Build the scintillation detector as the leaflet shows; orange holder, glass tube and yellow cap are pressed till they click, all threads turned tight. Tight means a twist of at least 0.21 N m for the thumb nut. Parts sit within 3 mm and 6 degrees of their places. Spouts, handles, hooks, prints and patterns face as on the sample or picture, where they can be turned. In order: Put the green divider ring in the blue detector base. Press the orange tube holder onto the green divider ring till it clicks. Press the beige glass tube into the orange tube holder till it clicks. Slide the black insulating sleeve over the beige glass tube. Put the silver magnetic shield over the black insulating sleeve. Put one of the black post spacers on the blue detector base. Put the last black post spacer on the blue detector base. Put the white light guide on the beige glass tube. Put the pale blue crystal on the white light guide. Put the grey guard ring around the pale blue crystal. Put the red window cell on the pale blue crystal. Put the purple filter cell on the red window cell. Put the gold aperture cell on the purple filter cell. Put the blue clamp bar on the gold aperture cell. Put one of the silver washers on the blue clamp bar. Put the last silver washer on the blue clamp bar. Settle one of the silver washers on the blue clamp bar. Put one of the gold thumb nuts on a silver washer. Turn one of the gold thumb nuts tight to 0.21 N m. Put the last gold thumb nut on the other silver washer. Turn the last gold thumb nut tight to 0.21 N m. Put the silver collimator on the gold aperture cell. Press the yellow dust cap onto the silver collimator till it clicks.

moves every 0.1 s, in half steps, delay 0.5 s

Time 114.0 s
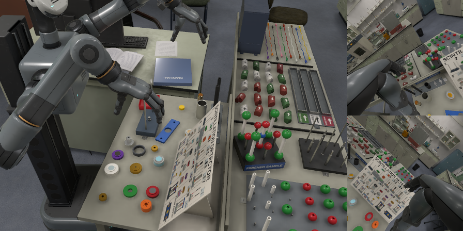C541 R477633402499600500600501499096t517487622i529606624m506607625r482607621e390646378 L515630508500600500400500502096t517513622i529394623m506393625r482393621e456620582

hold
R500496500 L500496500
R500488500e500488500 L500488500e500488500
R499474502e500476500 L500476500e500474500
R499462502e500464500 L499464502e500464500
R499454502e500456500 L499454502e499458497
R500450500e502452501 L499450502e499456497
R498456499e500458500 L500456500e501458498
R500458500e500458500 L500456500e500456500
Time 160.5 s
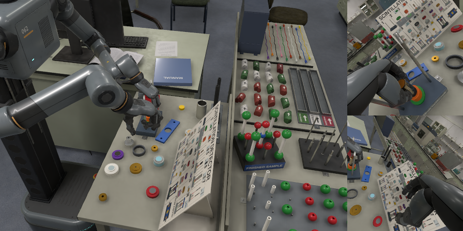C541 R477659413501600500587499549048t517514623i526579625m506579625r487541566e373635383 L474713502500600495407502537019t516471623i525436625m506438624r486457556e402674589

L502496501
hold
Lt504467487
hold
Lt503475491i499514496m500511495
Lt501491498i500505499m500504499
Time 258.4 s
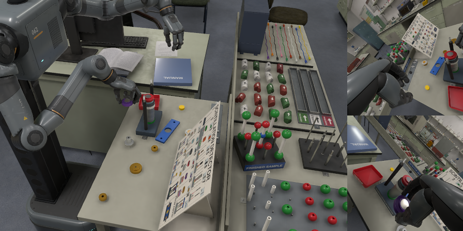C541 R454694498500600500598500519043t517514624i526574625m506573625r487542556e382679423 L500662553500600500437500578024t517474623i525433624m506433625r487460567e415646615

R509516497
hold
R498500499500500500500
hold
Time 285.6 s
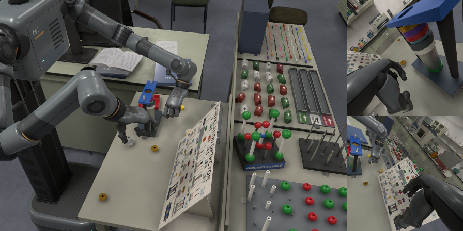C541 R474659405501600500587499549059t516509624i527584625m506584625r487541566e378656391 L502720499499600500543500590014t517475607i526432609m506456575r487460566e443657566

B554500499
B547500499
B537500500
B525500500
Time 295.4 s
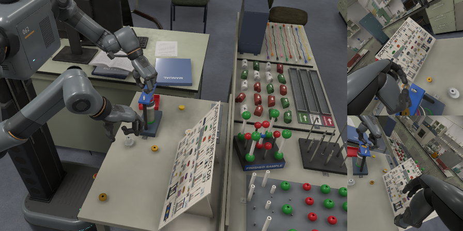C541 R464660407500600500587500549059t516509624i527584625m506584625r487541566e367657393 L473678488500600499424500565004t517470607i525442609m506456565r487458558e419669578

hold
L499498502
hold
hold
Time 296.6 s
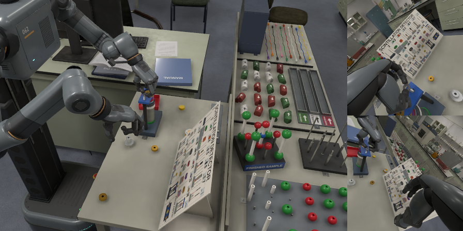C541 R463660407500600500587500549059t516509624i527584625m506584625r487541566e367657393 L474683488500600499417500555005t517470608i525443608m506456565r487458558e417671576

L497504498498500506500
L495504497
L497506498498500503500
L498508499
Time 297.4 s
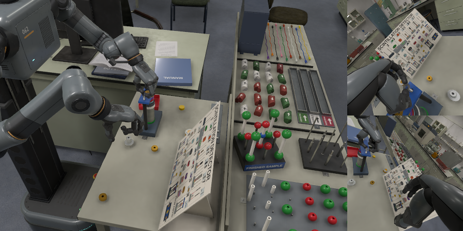C541 R463660407500600500587500549059t516509624i527584625m506584625r487541566e367657393 L473683487497600498417498555005t517470608i525442609m506456565r487458558e417671576

L500530500
L500536500
L500538500
hold
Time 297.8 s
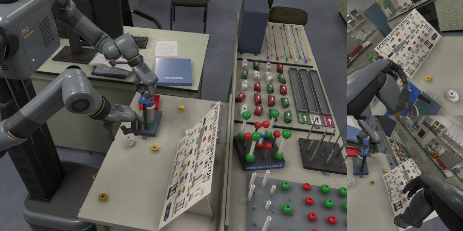C541 R463660407500600500587500549059t516509624i527584625m506584625r487541566e367657393 L473684487496600497417498555005t517470607i525442609m506456565r487458558e416672576

Lt500499501
Lt500498500
Li500501500
L500498500t500497500i500502500
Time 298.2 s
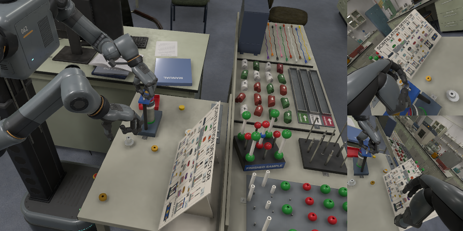C541 R462659408500600500587500549059t516509624i527584625m506584625r487541566e367657393 L472685487497600497417499555004t517468604i525440609m506456565r487458558e415672576

hold
Lt500497499i500503499
L500500500t500496499i500503499
hold
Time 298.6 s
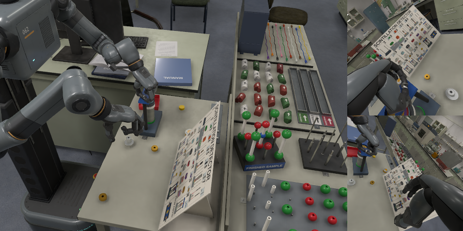C541 R463660407500600500587500549059t516509624i527584625m506584625r487541566e367657393 L472689487496600498417498555001t518468606i525446607m506456565r487458558e414673577

Lt500499500i500501500
Lt500501500i500500499
Lt500502500i500499500
Lt500502500i500498500
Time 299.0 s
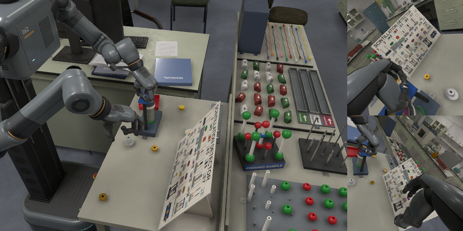C541 R463660407500600500587500549059t516509624i527584625m506584625r487541566e367657393 L472689487496600498417498555000t518467607i525446608m506456565r487458558e414673577

Lt500503500i500497500
Lt500504500i500495500
Lt500506501i501491501m500500504r500501504
Lt500503501m500500506r500501505
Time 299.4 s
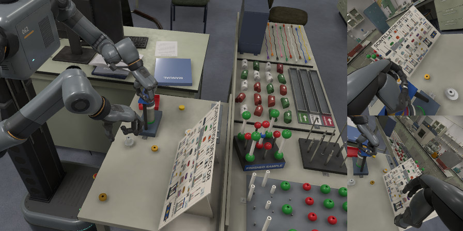C541 R463660407500600500587500549059t516509624i527584625m506584625r487541566e367657393 L472689487496600498417498555000t517467607i525446608m506456565r487458558e414673577

Lt500501500i500494501m500500507r500501506
Lt500499500i500496501m500500505r500501505
L500490500t500499500i500497501m500500503
L502476501m500500502
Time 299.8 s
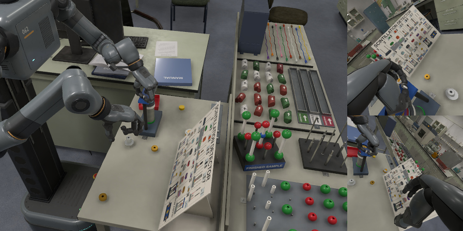C541 R463660407500600500587500549059t516509624i527584625m506584625r487541566e367657393 L472689487496600498417498555005t517471607i525443608m506456565r487458558e414673577

L500456500500506500500r500500501
L500444500500512500500t500501500
L500444500501518498500t500502500i500499500
L500452500501524498500
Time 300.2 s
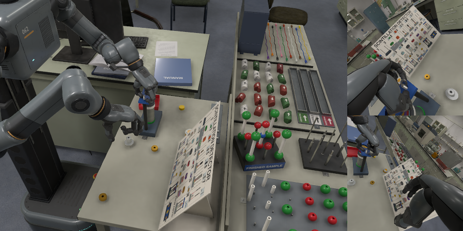C541 R463660407500600500587500549059t516509624i527584625m506584625r487541566e367657393 L472689487496600498417498555011t517473607i526435609m506456573r487459565e414673577

L500464500500524500500
L502472501500520500500
L500482500500512500500
hold
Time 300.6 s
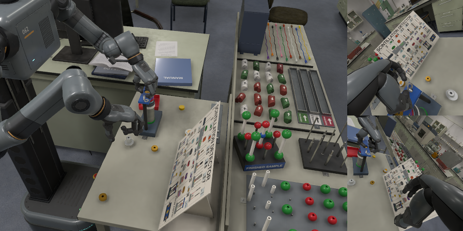C541 R463660407500600500587500549059t516509624i527584625m506584625r487541566e367657393 L472681487496600498419498559012t517473608i526433609m506456575r487460566e417671576

hold
hold
hold
hold
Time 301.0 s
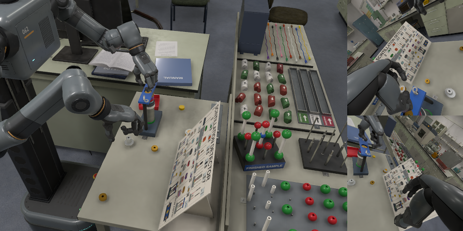C541 R463660407500600500587500549059t516509624i527584625m506584625r487541566e367657393 L473673487496600499430498571014t517475608i526433609m506456575r487460567e422667576

L498502499
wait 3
B504500500
B514500500
B527500500
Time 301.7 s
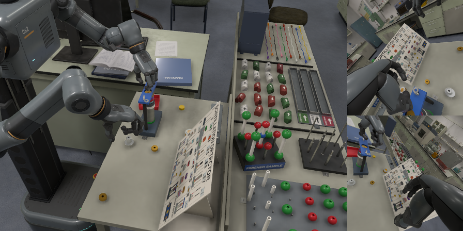C541 R463660407500600500587500549059t516509624i527584625m506584625r487541566e367657393 L472672487496600499431498573014t517475608i526433609m506456575r487460567e422667576

B538500500
B548500501
B556500501
B562500501
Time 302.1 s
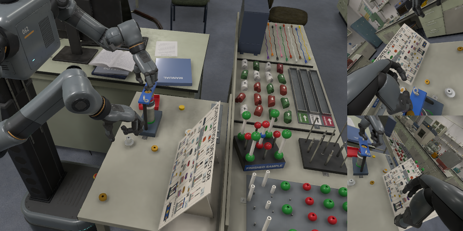C541 R464659407500600500587500549059t516509624i527584625m506584625r487541566e367657393 L473672487497600499431498573014t517475608i526433609m506456575r487460567e423667576

B563500500
B562500500
B559500500
B553500500
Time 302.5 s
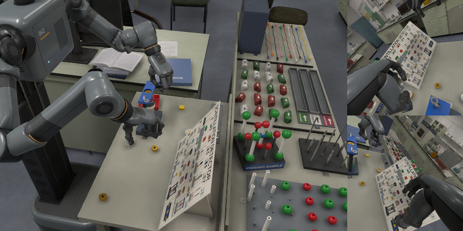C541 R481660404500600500587500549059t516509624i527584625m506584625r487541566e382657390 L490672484497600499431498572014t517475608i526433609m506456575r487460567e437667573

B545500500
B534500500
B522500500
B510500500
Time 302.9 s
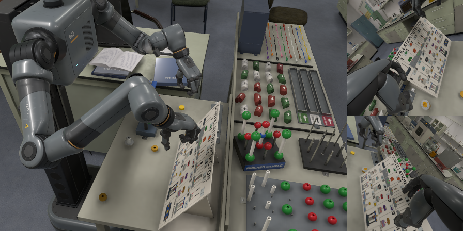C541 R508660399500600500587500549059t516509624i527584625m506584625r487541566e409657385 L517672479496600499431498572014t517475608i526433609m506456575r487460567e463667568

hold
hold
hold
hold
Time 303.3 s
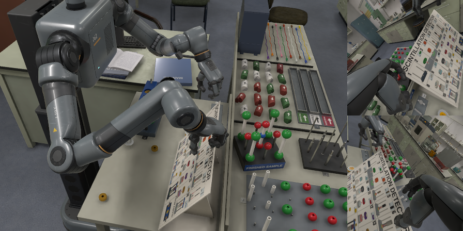C541 R526660396500600500587500549059t516509624i527584625m506584625r487541566e428657381 L535672476496600499431498572014t517475608i526432609m506456575r487460567e483667565

hold
L502508508500508500500
L498516518500516500500
L497526527500524500500
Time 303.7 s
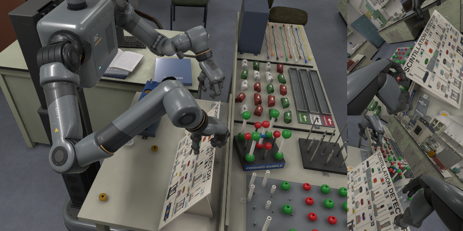C541 R526659396500600500587500549059t516509624i527584625m506584625r487541566e431657381 L535672476497600499431498572014t517475608i526432609m506456575r487460567e485667564

L500534533498530499500
L506542535498534499500
L508546532500534500500
L511548526501534498500
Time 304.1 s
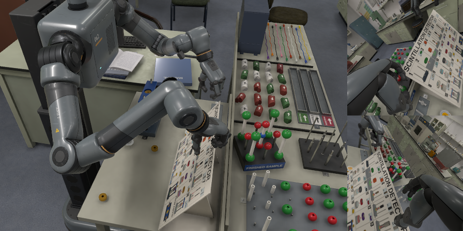C541 R527660395500600500587500549059t516509624i527584625m506584625r487541566e431657381 L536673476496600499433498574014t517475608i526432609m506456575r487460567e485667565

L512550522501534498500
L514552516500534500500
L517554511500534500500
L517556504498536499500
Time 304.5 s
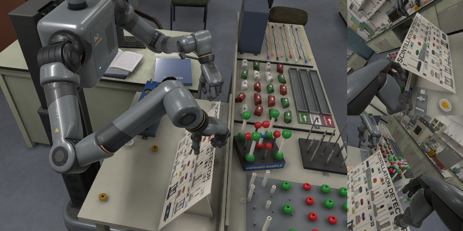C541 R527660396500600500587500549059t516509624i527584625m506584625r487541566e431657381 L536681483497600500453499588014t517475608i526432609m506456575r487460567e481667572

L518556498498536499500
L517556492498534499500
L515556488500534500500
L514556483501534498500
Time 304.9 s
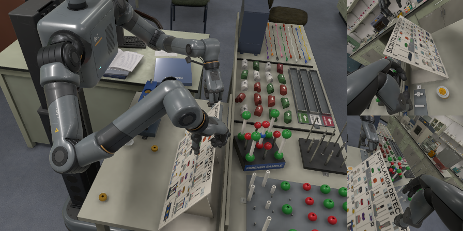C541 R527660396500600500587500549059t516509624i527584625m506584625r487541566e431657381 L539692487498600501477499597014t517475608i526432609m506456575r487460567e481666576

L515556481499536497500
L513558480498536499500
L513558480498534499500
L513560480499532497500
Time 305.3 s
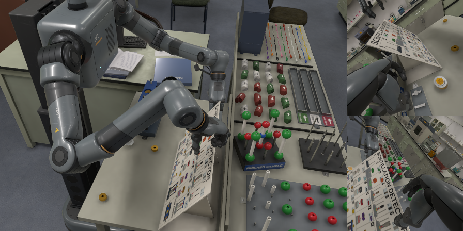C541 R527660396500600500587500549059t516509624i527584625m506584625r487541566e431657381 L543704486498600501503499600014t517475608i526432609m506456575r487460567e484664573

L510562480499532497500
L508556484498526499500
L507548490500516500500
L505528496501508498500
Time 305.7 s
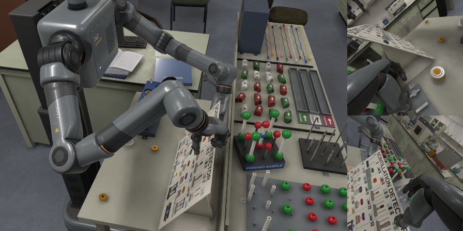C541 R527660396500600500587500549059t516509624i527584625m506584625r487541566e431657381 L546717482499600501529500596014t517475608i526432609m506456575r487460567e490663563

hold
hold
hold
hold
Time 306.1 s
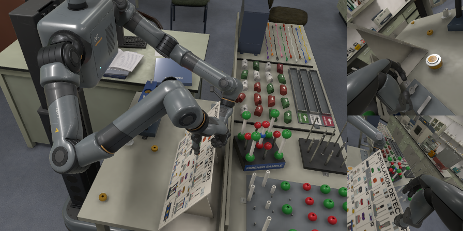C541 R527660395500600500587500549059t516509624i527584625m506584625r487541566e431657381 L548729478499600500548501588014t517475608i526432609m506456575r487460567e494660550

hold
L498506499
L496514500
L496518500499500502500
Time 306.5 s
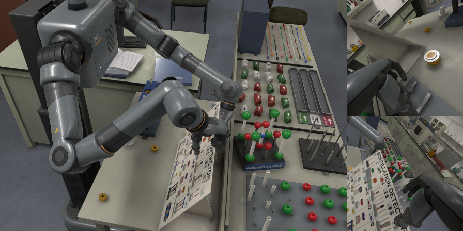C541 R527660396500600500587500549059t516509624i527584625m506584625r487541566e431657381 L549732478500600500550500586014t517475608i526432609m506456575r487460567e495659546

L497518501
L500512500
hold
hold
hold
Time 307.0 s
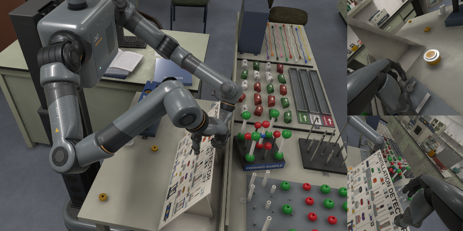C541 R527660396500600500587500549059t516509624i527584625m506584625r487541566e431657381 L548733478500600500550500587014t517475608i526432609m506456575r487460567e495660545

hold
hold
L500498500
hold
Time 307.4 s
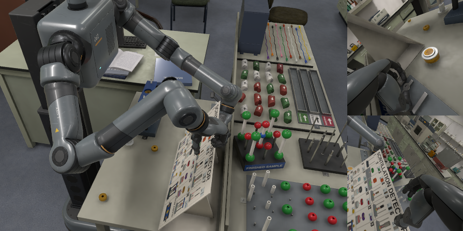C541 R527660396500600500587500549059t516509624i527584625m506584625r487541566e431657381 L548736478499600500550501587014t517475608i526432609m506456575r487460567e495660543

hold
hold
Lt500495500i499506499
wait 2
Li500505500
Lt500499500i500504500
Lt500499500i500505500
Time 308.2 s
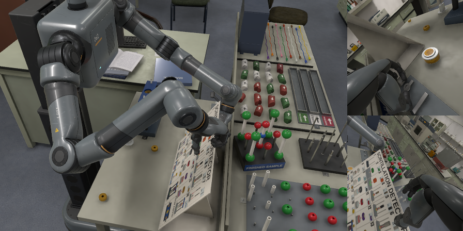C541 R527660396500600500587500549059t516509624i527584625m506584625r487541566e431657381 L548735478499600500550501587014t517475608i526432609m506456575r487460567e495660544

Lt500502500i500501500
Lt500499499i500502499m500500499r500500499
Lt501497498i500503498m500500497r500500497
Lt501496498i500504498
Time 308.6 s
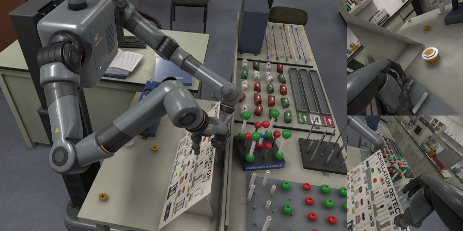C541 R527660396500600500587500549059t516509624i527584625m506584625r487541566e431657381 L548736478499600500550501587006t517470608i525439609m506456575r487460567e495660544

Lm500500497r500500497
L500496500m500500497r500500497
L500494500m500500497r500500497
L500490500t500496499m500500497r500500497
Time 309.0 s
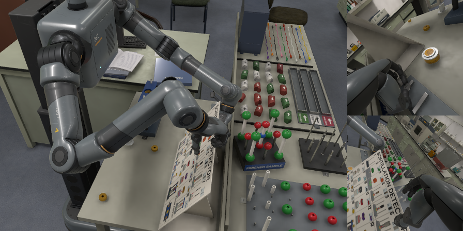C541 R527660396500600500587500549059t516509624i527584625m506584625r487541566e431657381 L548735478499600500550501587005t517471608i525442609m506456574r487460566e495660544

L500488500
L500482500m500500497r500499498
L497484501
L499492502
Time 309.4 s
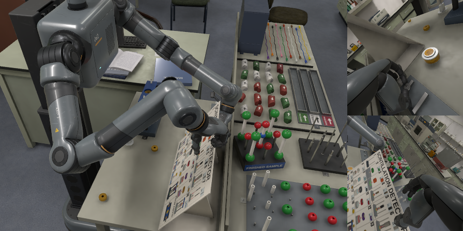C541 R527660396500600500587500549059t516509624i527584625m506584625r487541566e431657381 L548735478499600500550501587005t517470607i525442609m506456571r487460563e495660544

Lt501496499m500499499r500499499
hold
hold
L500478504500494500500
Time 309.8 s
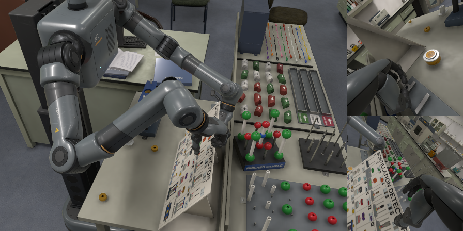C541 R527660396500600500587500549059t516509624i527584625m506584625r487541566e431657381 L548733478499600500550501587005t517470607i525442609m506456567r487460560e495660545

L498454511500488500500
L496440521500480500500
L494434527500472500500
L497434531500468500500
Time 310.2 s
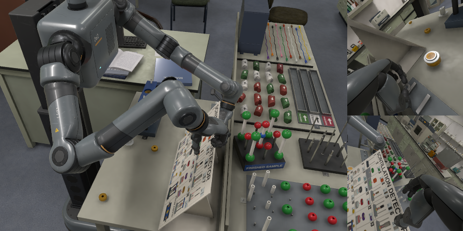C541 R527660396500600500587500549059t516509624i527584625m506584625r487541566e431657381 L548732478499600500550501587005t517470608i525442609m506455565r487458558e495660546

L498436532499466502500
L497440531499466502500
L495442533500466500500
L495442533500466500500
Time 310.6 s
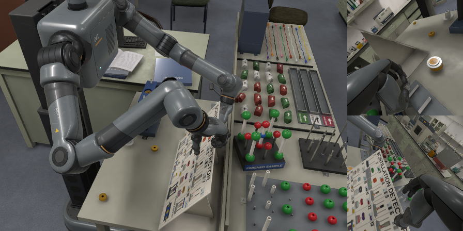C541 R527660395500600500587500549059t516509624i527584625m506584625r487541566e431657381 L548723480500600500542500591005t517470608i525442609m506455565r487458558e493661554

L497442531500466500500
L497444531499466502500
L497444531499466502500
L498442532500466500500
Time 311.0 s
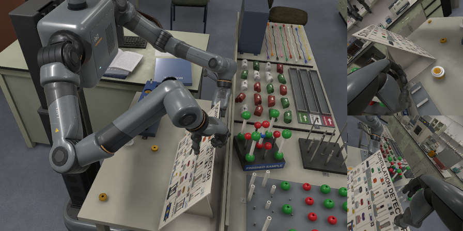C541 R527660396500600500587500549059t516509624i527584625m506584625r487541566e431657381 L547711486500600499522501598005t517470608i525442609m506455565r487458558e488663568

L497442534502466501500
L495444533502466501500
L497446531500468500500
L497454527500472500500
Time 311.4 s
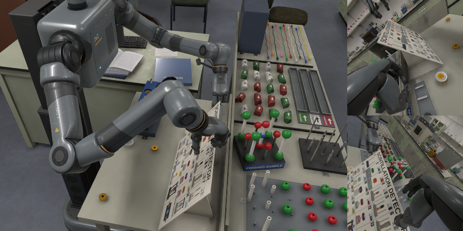C541 R527660396500600500587500549059t516509624i527584625m506584625r487541566e431657381 L546697494500600499493501600005t517470608i525442609m506455565r487458558e483663578

L499462521500478500500
L500478512500486500500
hold
hold
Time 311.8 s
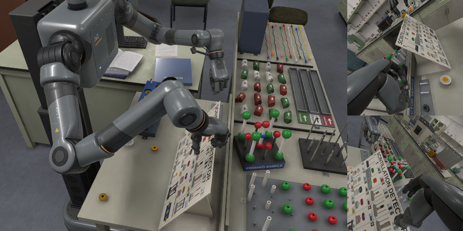C541 R527660396500600500587500549059t516509624i527584625m506584625r487541566e431657381 L546685501500600499468501595005t517470608i525442609m506455565r487458558e479662584

hold
hold
B499500500
B493500500
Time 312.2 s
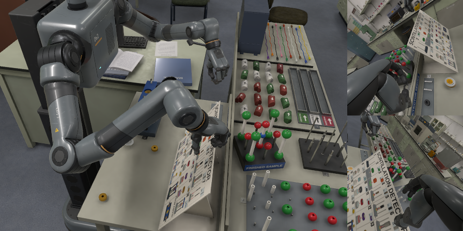C541 R527660396500600500587500549059t516509624i527584625m506584625r487541566e431657381 L545677505500600499452501588005t517470608i525442609m506455565r487458558e477661588

B482500500
L494498501 B469500500
L489494502500500500500 B458500500
B448500500
B441500500
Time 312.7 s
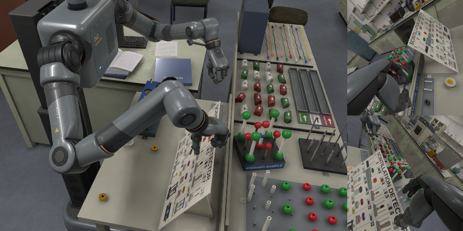C541 R527660396500600500587500549059t516509624i527584625m506584625r487541566e430657381 L545677505500600499452501588005t517470608i525442609m506455565r487458558e477661588

B437500500
B435500500
B437500500
B441500499
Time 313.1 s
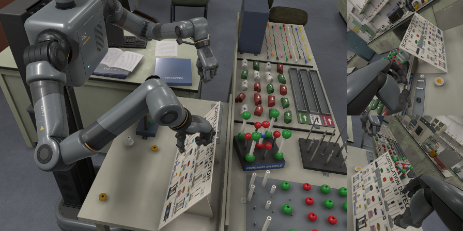C541 R513660398500600500587500549059t516509624i527584625m506584625r487541566e419657383 L531677508499600499452500588005t517470608i525442609m506455565r487458558e465661590

B447500499
B456500500
B468500500
B480500500
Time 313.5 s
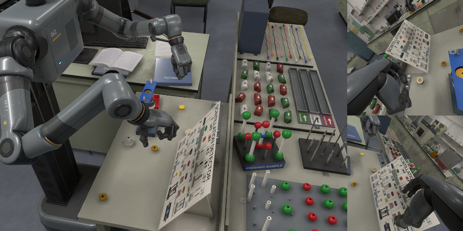C541 R485660403500600500587500549059t516509624i527584625m506584625r487541566e393657388 L504677513500600499452501588005t517470608i525442609m506455565r487458558e439660595

hold
hold
L506504499 B500500500
L501506498500494500500
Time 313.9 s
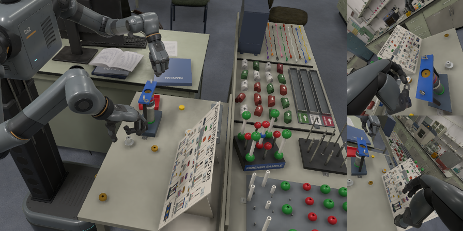C541 R463659407501600500587499549059t516509624i527584625m506584625r487541566e370657392 L482676517500600499452501588005t517470608i525442609m506455565r487458558e417661599

L493510500500488500500
L493520500500488500500
L498530499500492500500
L503524499
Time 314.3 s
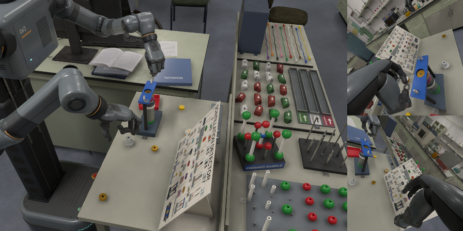C541 R461660408500600500587500549059t516509624i527584625m506584625r487541566e365657393 L480677518500600499452501588005t517470608i525442609m506455565r487458558e412661600

hold
hold
hold
hold
